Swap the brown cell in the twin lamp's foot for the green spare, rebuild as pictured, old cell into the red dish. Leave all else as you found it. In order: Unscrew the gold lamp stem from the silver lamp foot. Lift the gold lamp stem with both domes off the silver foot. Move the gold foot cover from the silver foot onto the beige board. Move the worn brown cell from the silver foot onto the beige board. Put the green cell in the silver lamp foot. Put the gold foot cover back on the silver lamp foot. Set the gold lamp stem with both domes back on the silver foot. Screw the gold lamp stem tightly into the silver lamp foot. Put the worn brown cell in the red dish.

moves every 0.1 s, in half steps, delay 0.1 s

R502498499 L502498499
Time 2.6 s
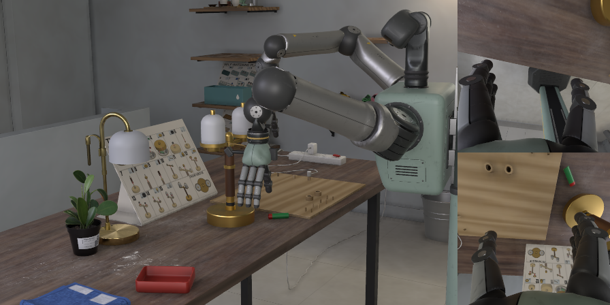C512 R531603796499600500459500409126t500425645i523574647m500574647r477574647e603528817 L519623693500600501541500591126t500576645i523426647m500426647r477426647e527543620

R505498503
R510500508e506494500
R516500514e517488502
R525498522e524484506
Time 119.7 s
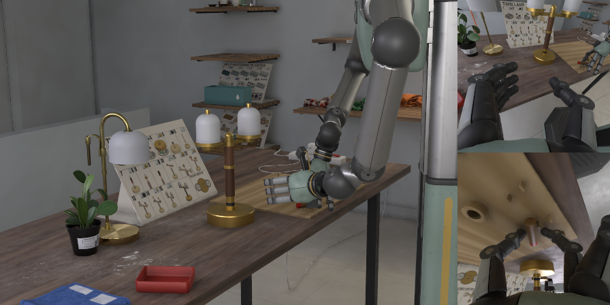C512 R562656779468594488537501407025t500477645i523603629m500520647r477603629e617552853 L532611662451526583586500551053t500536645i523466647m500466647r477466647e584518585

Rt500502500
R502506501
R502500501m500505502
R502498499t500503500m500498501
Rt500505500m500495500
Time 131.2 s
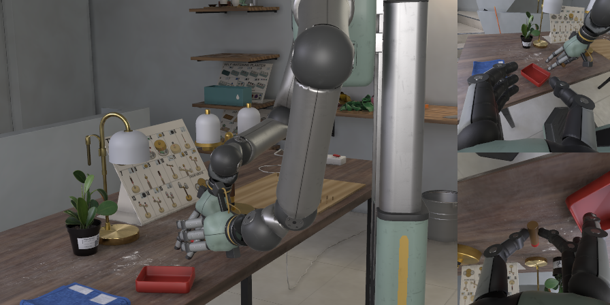C512 R481643653476594523434502425013t500484645i523585642m500514646r477579645e540580722 L481612581448526582584500554053t500536645i523466647m500466647r477466647e537518508

B514529502
B510522501
B506514501
hold
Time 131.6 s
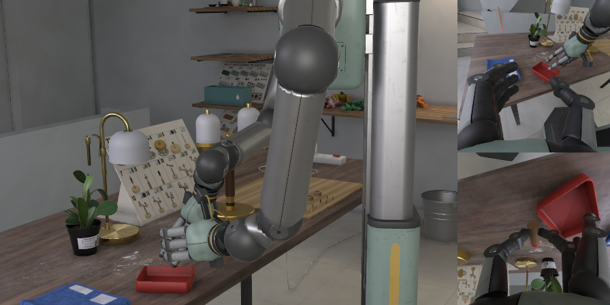C512 R474643641476594523434502425013t500484645i523585642m500514646r477579645e532580709 L475612569448526581584500554053t500536645i523466647m500466647r477466647e530518495

hold
R503498503
hold
hold
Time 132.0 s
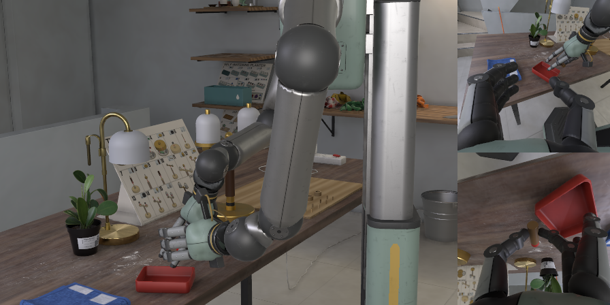C512 R474643641476594523434501425013t500484645i523585642m500514646r477579645e531580708 L475611569448526581584500554053t500536645i523466647m500466647r477466647e529518494

hold
hold
hold
hold
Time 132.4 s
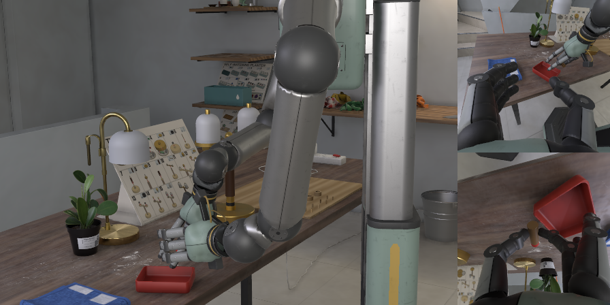C512 R474643640476594523434502425013t500484645i523585642m500514646r477579645e531580707 L474612569448526581584500554053t500536645i523466647m500466647r477466647e529518494

hold
R497498497500494500500
R494500491498488501500
R486500485499478502500
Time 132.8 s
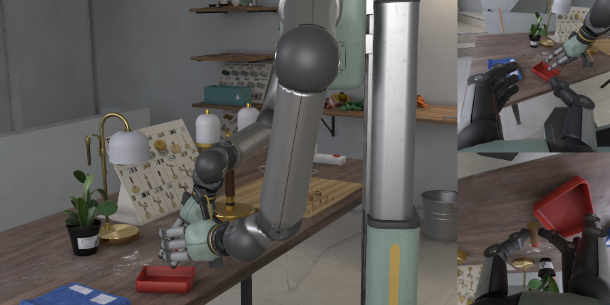C512 R473643640475594522437501423013t500484645i523585642m500514646r477579645e530580707 L475612569448526581584500554053t500536645i523466647m500466647r477466647e529518494

R478502481499468502500
R473502476496460501500
R474502474494458502500t500507497i500501499m500492497
R474504474497462503500t500508496m500490496
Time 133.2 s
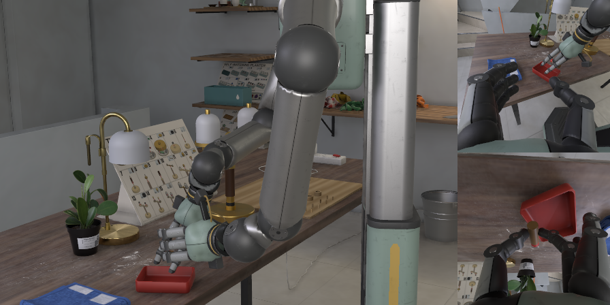C512 R468644635469594513458499409013t500484645i523585642m500514646r477579645e528579707 L474612569448526581584500554053t500536645i523466647m500466647r477466647e529518494

R478508479497468503500t500510495m500487495
R483512484496474501500t500508497i500498501m500489497r500499501
R489516491498480501500t500506498i500496502m500492498
R496520493498488501500m500491497
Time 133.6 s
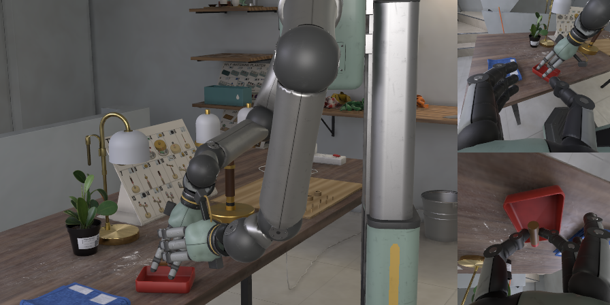C512 R463646630466594504480497402012t500484644i523585642m500515647r477578645e524578707 L474612569448526581584500554053t500536645i523466647m500466647r477466647e529518494

R499524498r500499500
R500526500i500497501
R501526502
R501524502
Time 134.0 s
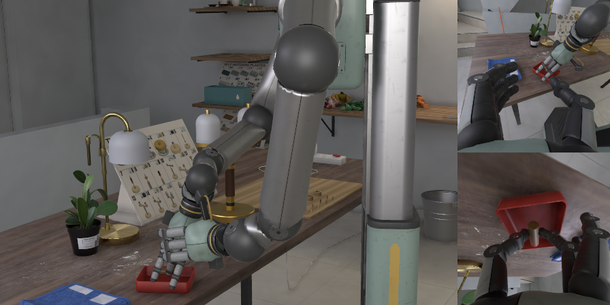C512 R462652629466594503483496401013t500484644i523581644m500515647r477577645e521577707 L475612569448526581584500554053t500536645i523466647m500466647r477466647e529518494

R503522503i500497501
R503516503
R502510501
hold
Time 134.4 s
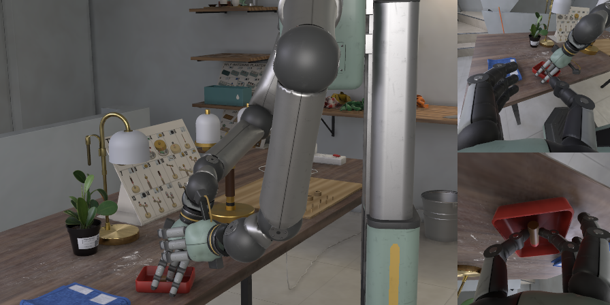C512 R462656629466594503483496402013t500484644i523578645m500515647r477577645e520576706 L475612569448526581584500554053t500536645i523466647m500466647r477466647e529518494

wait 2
Rt500503499m500495498
Rt500499500m500499500
Rm500501500
Rt500499500
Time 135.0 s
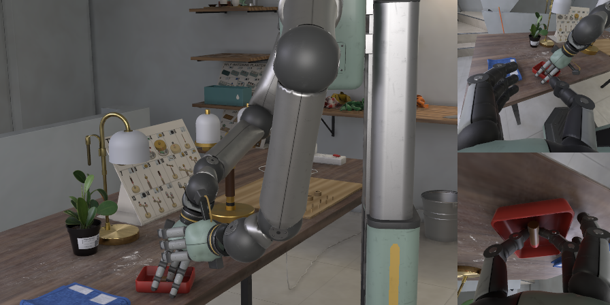C512 R462656629466594502483496402014t500483644i523577645m500515647r477577645e520576706 L475612569448526581584500554053t500536645i523466647m500466647r477466647e529518494

Rt500499500m500501500
Rt500498500m500501500
Rt500495500m500505500
Rt500494500
